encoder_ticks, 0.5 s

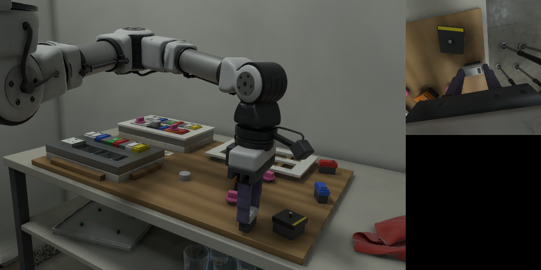R joints -25 97 92 126 85 84 -24, 547 -241 51, 0 0 -100, -97 -24 0, 44. Torso joints 634. Base. Camera 70 -532 339, 73 62 -27, 66 -75 5
1767,3153,3094,3479,3018,3008,1772,44,634,0,0,2048

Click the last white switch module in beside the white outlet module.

1658,3204,2991,3529,2919,3047,1627,34,634,0,0,2048
